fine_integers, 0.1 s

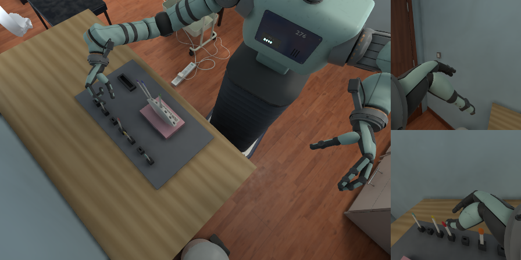R 553 -386 170, 21 83 -52, 97 -23 4, 10, tips 13 23 105, 13 56 105, 5 37 62. L 467 227 393, 72 -43 -54, -66 -67 -35, 81, tips 13 10 103, 18 -89 104, 3 -89 105. Base. Camera 736 30 829, -36 -16 -92, -55 83 8
55292,-38610,16975,-18101,-14621,-10468,1033,1276,2342,10455,1257,5605,10549,529,3665,6200,46715,22673,39327,24086,-12572,14740,8060,1269,1025,10334,1784,-8897,10429,343,-8945,10527,0,0,0

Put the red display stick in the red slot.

56755,-38033,14162,-18255,-15030,-10309,986,1284,2330,10457,1249,5584,10544,525,3681,6209,46675,22674,39354,24078,-12569,14749,8060,1268,1025,10334,1784,-8896,10429,343,-8945,10527,-1,-7,4
